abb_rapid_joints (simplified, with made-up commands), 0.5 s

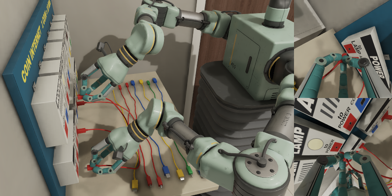R joints 104 -2 -91 81 83 -98 -68, 647 115 1112, 78 7 -62, -62 -5 -78, 5, tips 0 -6 145, 11 5 146, -12 5 145. L joints 82 48 -90 113 57 -86 -75, 635 246 951, 78 6 -63, 62 5 78, 5, tips 0 6 144, 12 -5 146, -12 -5 146. Torso joints 339. Base. Camera 556 709 1504, -12 -80 -58, -99 15 0
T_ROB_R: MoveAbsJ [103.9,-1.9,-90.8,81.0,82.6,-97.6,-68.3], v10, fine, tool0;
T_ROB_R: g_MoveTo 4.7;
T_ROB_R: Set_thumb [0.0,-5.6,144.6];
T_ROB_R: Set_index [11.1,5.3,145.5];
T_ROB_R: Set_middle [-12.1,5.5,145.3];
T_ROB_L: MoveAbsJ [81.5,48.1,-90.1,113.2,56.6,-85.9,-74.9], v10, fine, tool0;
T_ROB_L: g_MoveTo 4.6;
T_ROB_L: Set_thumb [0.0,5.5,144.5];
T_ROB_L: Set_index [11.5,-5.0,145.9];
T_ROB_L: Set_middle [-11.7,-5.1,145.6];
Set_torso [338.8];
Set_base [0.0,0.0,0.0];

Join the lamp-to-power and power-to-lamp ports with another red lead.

T_ROB_R: MoveAbsJ [103.6,-4.2,-89.7,73.3,84.7,-96.5,-74.0], v80, fine, tool0;
T_ROB_R: g_MoveTo 0.0;
T_ROB_R: Set_thumb [0.0,-3.0,143.4];
T_ROB_R: Set_index [-8.7,1.9,134.5];
T_ROB_R: Set_middle [6.9,1.5,134.3];
T_ROB_L: MoveAbsJ [85.1,45.0,-90.1,105.4,67.4,-85.5,-81.0], v80, fine, tool0;
T_ROB_L: g_MoveTo 0.0;
T_ROB_L: Set_thumb [0.0,4.5,143.5];
T_ROB_L: Set_index [-9.5,-1.0,133.9];
T_ROB_L: Set_middle [8.3,-1.1,134.6];
Set_base [0.1,0.1,0.0];
